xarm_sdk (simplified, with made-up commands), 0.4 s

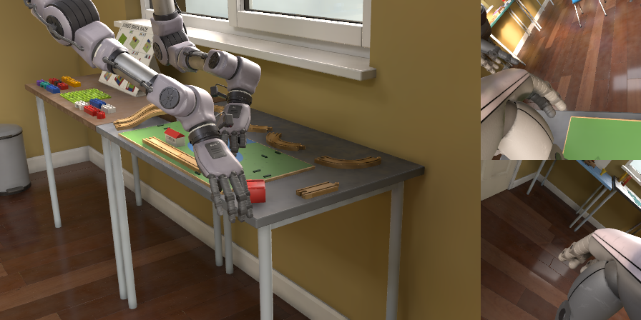R 618 74 824, 0 0 -100, 100 0 0, 96, tips 15 -12 123, 26 105 124, 5 106 125, -16 106 122, -40 102 103. L 351 239 818, 0 0 -100, -61 79 1, 68, tips 15 -5 125, 24 -88 125, 5 -89 125, -11 -40 66, -27 -38 59. Base. Camera 1627 -538 1332, -80 51 -33, 55 84 -4
right.set_servo_cartesian([618.2, 74.3, 823.7, 180.0, 0.0, 90.0])
right.set_gripper_position(850)
right.move_thumb(15.0, -12.0, 123.1)
right.move_index(25.9, 105.4, 124.4)
right.move_middle(5.0, 106.3, 125.3)
right.move_ring(-16.1, 106.2, 121.7)
right.move_little(-39.7, 102.0, 103.2)
left.set_servo_cartesian([351.5, 238.9, 817.5, 179.7, -0.1, -142.1])
left.set_gripper_position(606)
left.move_thumb(14.8, -5.0, 124.5)
left.move_index(24.3, -88.3, 125.4)
left.move_middle(5.0, -88.6, 125.2)
left.move_ring(-11.3, -40.4, 65.7)
left.move_little(-27.1, -37.8, 59.3)
base.move(0.0, 0.0, 0.0)

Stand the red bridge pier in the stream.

right.set_servo_cartesian([618.5, 74.0, 823.8, 180.0, 0.0, 90.0])
left.set_servo_cartesian([448.9, 242.1, 813.9, 180.0, 0.4, -125.0])
left.set_gripper_position(610)
left.move_thumb(14.9, -5.6, 124.5)
left.move_index(23.8, -87.8, 125.1)
left.move_middle(5.0, -88.1, 125.2)
left.move_ring(-11.5, -40.4, 65.8)
left.move_little(-27.1, -37.8, 59.4)
base.move(-0.1, 0.1, 0.0)
